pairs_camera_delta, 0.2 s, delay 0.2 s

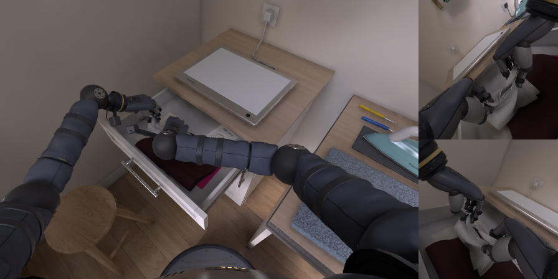R -148 -17 730, -26 34 90, 26 -88 40, 0, tips 16 40 124, 23 52 126, 5 48 125, -13 47 122, -27 49 109. L -211 -73 758, 16 49 86, -84 52 -15, 0, tips 16 -44 122, 21 -57 126, 4 -56 125, -13 -51 121, -27 -53 109. Base. Head -4 55. Camera 1361, 0 -57 -82

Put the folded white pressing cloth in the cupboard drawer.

R: position x=+19 y=-4 z=+19 rotation rx=-7.4 ry=-7.8 rz=+2.3 grip=+1 thumb thumb_x=+3 thumb_y=+28 thumb_z=-14 index index_x=-5 index_y=-19 index_z=-8 middle middle_x=+0 middle_y=-7 middle_z=-5 little little_x=+0 little_y=+0 little_z=+0 | L: position x=+24 y=-9 z=+25 rotation rx=-4.7 ry=-6.6 rz=+4.6 thumb thumb_x=+2 thumb_y=-19 thumb_z=-9 index index_x=-1 index_y=+16 index_z=-6 middle middle_x=+0 middle_y=+7 middle_z=-3 ring ring_x=+0 ring_y=+0 ring_z=+0 little little_x=+0 little_y=+0 little_z=+0 | base forward=+0 left=+0 turn_left=+0.0 | head pan=-0.1 tilt=+0.0
